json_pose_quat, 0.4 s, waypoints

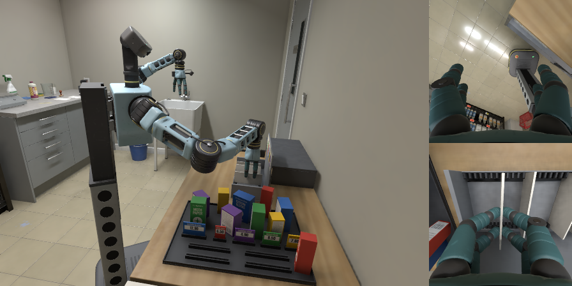R 499 -324 941, 0 0 -100, 57 82 0, 0, tips 19 -5 131, 19 9 131, -19 7 131, -19 -7 131. L 381 360 1220, 0 0 -100, 0 -100 0, 112, tips 19 66 131, 19 -66 131, -19 -66 131, -19 66 131. Base. Camera -73 -1109 1431, 41 85 -34, 90 -42 4
{"right": {"position": [0.499, -0.324, 0.941], "rotation": [0.002, -0.297, -0.955, 0.000], "gripper": 0.000, "thumb": [0.019, -0.005, 0.131], "index": [0.019, 0.009, 0.131], "middle": [-0.019, 0.007, 0.131], "ring": [-0.019, -0.007, 0.131]}, "left": {"position": [0.381, 0.360, 1.220], "rotation": [0.000, -1.000, 0.000, 0.001], "gripper": 0.112, "thumb": [0.019, 0.066, 0.131], "index": [0.019, -0.066, 0.131], "middle": [-0.019, -0.066, 0.131], "ring": [-0.019, 0.066, 0.131]}, "base": [0.000, 0.000, 0.000]}

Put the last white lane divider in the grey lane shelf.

{"right": {"position": [0.498, -0.326, 0.939], "rotation": [-0.001, -0.288, -0.957, -0.003], "thumb": [0.019, 0.003, 0.127], "index": [0.019, -0.005, 0.125], "middle": [-0.019, -0.005, 0.125], "ring": [-0.019, 0.005, 0.125]}, "left": {"position": [0.381, 0.360, 1.221]}}
